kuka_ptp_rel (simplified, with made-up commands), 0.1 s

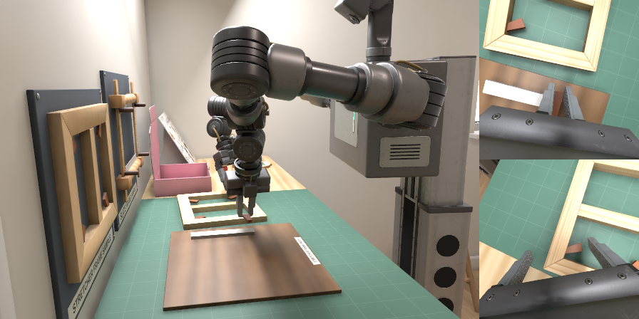R joints 106 43 -125 110 -52 29 -154, 429 -239 56, -31 35 -88, 74 67 0, 104. L joints 104 22 -116 127 -47 -9 -69, 416 68 57, 6 -34 -94, -98 -19 0, 18. Torso joints 703. Base. Camera 434 1032 388, -1 -98 -19, -100 1 -3

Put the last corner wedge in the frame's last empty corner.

R: PTP_REL {A1 0.04, A2 0.01, A3 0.03, A4 0.13, A5 0.00, A6 -0.07, A7 0.11}
L: PTP_REL {A1 -0.10, A2 -1.89, A3 0.41, A4 -0.83, A5 -0.83, A6 -1.09, A7 5.17}
L: GRIP(0.0)
